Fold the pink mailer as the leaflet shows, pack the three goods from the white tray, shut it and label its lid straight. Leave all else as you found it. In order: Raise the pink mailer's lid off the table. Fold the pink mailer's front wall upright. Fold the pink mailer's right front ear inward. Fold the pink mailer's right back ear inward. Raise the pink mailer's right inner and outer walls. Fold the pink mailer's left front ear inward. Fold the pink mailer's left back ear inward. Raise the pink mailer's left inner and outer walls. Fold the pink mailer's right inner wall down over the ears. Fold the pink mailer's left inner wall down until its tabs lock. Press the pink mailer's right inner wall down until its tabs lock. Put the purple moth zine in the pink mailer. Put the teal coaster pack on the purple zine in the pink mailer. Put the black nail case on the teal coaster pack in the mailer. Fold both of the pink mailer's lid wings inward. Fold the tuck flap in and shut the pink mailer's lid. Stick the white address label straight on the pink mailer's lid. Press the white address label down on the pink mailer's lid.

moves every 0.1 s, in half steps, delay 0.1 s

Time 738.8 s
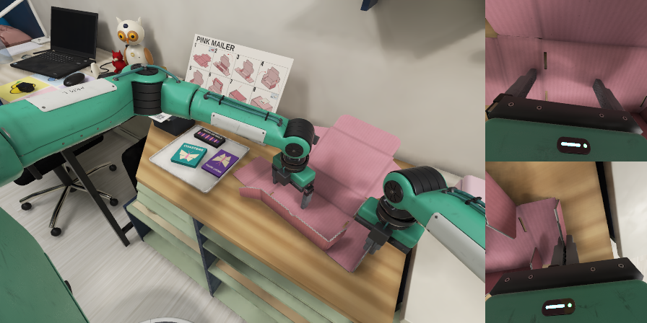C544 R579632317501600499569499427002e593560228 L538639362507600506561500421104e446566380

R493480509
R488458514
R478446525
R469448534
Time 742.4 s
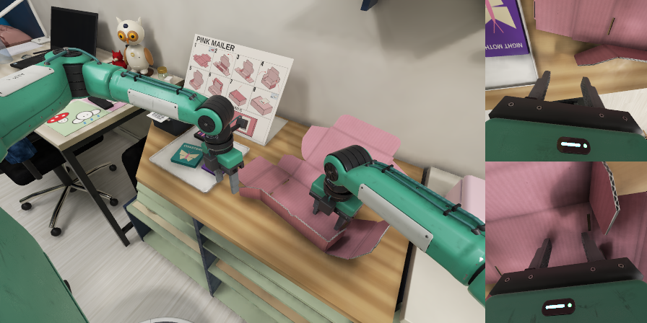C544 R561637341506600507569501427055e586564251 L493629360510599490567486427056e400563392

L560514558e549502497
L574500544
L582500519
L584504482
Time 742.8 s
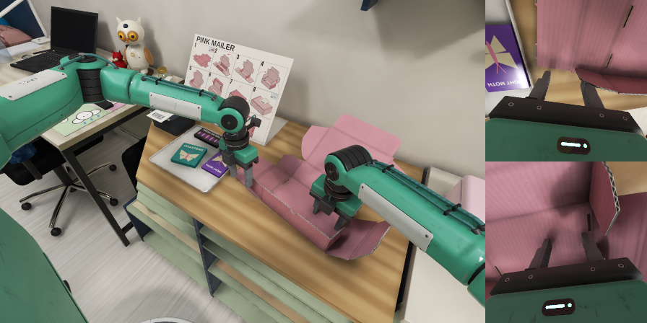C544 R561637341506600507569501427055e586564251 L505634371509599490568486428055e409565391

L574504453
L547504428e563500485
L522498422e540498490
L506498448
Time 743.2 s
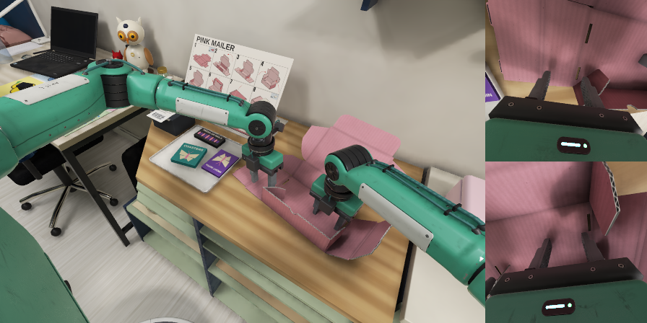C544 R561637341506600506569501427055e586564251 L519635363509599490568486428056e425567388

L500492484
L501454520
L505418547500500500488
L513424577498500498500
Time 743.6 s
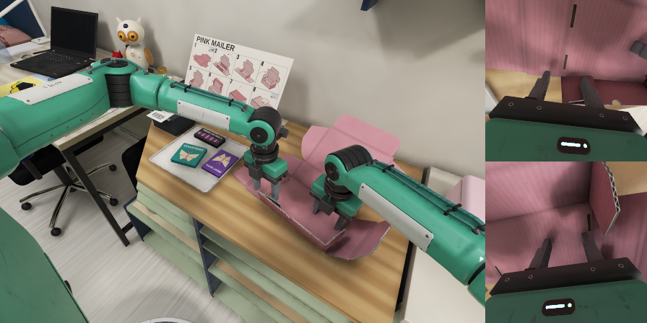C544 R561637341506600507569501427055e586564251 L520631358509599490568486428056e426565388

L517456598
L523482613496500497500e508490499
L529498616e519496495
L541508614498500500500e547504485
